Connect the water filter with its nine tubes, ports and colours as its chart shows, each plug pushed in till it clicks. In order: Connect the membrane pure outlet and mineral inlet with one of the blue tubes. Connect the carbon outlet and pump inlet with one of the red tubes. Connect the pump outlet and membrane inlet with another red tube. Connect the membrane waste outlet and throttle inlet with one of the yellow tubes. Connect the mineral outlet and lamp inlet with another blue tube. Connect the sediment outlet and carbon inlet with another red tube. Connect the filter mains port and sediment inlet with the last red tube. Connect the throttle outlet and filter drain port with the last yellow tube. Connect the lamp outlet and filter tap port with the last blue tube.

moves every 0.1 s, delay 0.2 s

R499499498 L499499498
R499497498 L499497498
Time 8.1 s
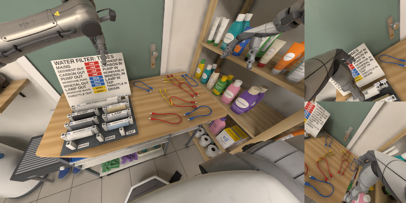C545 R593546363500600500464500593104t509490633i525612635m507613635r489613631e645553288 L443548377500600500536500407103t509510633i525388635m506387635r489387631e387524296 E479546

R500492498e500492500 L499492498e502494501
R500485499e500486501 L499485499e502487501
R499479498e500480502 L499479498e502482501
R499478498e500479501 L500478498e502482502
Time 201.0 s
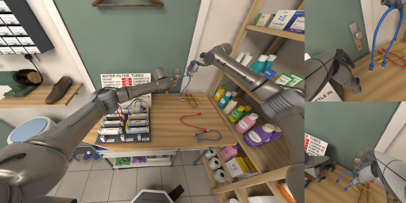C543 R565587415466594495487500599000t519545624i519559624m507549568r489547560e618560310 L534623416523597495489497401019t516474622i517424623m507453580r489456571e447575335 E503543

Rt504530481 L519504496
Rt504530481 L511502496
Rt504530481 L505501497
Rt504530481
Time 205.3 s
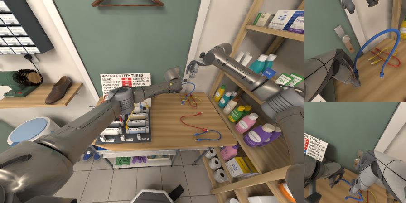C543 R564587415466594495487500599020t516525622i517576624m507547580r489543571e618560310 L546625416517599495486498401000t518461622i520437623m507452568r489454560e466572333 E503543

Lt503474487
Lt503474487
R501496499 Lt503474487
R506490499 Lt503474487
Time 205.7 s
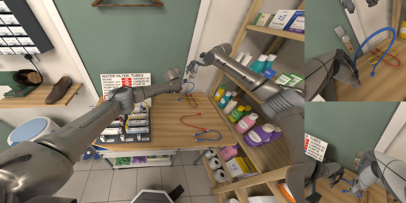C543 R564587415466594495487500599020t516526622i517576624m507547580r489543571e618560310 L546625416517599495486498401000t518461622i520437623m507452568r489454560e466572333 E503543

R518491500500500502500 L498497497t503474487
R538506499500500507500 L498492496500500499500t503473487
R549526499499500511500 L499485494499500498500t503473487
R544545499499500513500 L500477492498500497500t503474487e493488505
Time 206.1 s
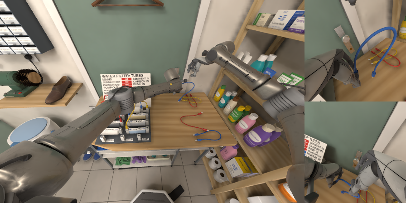C543 R568584415465593495487500599020t516526622i517576624m507547580r489543571e619559310 L546625416517598495486498401000t518461622i520437623m507452568r489454560e466572333 E503543

R527558499499500514500 L499472490497500497500t503474487
R511566498499500514500 L496472491497500497500t503474487
R500566498500500512500 L497476492497500498500t503473487
R495564498500501511500 L498483494498500498500t503473487
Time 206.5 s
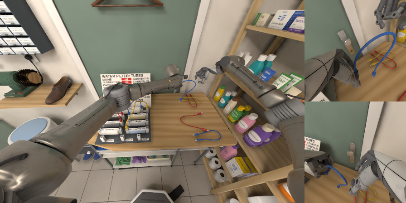C543 R584602415448585494487499599020t516525622i517576624m507547580r489543571e621569305 L546617413520598493486496401000t518461622i520437623m507452568r489454560e461569335 E503543

R494556497499501510500 L500489495498500499500t503474487
R495541497500501507500 L499495497t503474487
R496524498500500504500 Lt503474486
R497510498 Lt503473486
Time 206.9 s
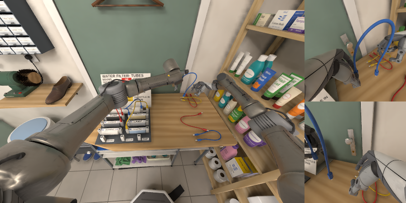C543 R584628415434575493487498599020t516525622i517576624m507547580r489543571e614583306 L546610411522597490486493401000t518461622i520437623m507452568r489454560e459566336 E503543

Lt503473487
L498498498t503473487
Lt503474487
Lt503473486
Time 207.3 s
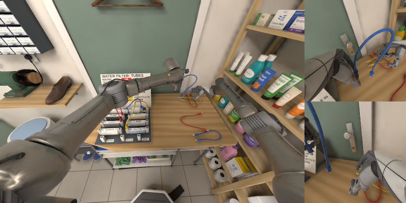C543 R583635415431572493487498599020t516525622i517576624m507547580r489543571e610586307 L546610411522597490486493401000t518461622i520437623m507452568r489454560e459566336 E503543

Lt503473486
R499497498 L499499499t503473486
Lt503473486
R499497497 Lt503473486
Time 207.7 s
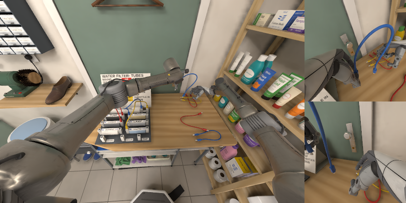C543 R583635415431572493487498599020t516525622i517576624m507547580r489543571e610586307 L546610411522597490486493401000t518461622i520437623m507452568r489454560e459566336 E503543

Lt503473486
Lt503473486
Lt503473486i504525485
Lt503473486
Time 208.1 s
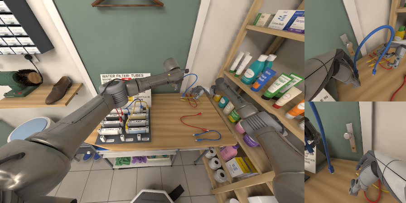C543 R583635415432573493487498599020t516525622i517576624m507547580r489543571e610586307 L546610411522597490486493401000t518461622i520437623m507452568r489454560e459566336 E503543

Lt503473486
Lt503473486
Lt503473486
Lt503473486
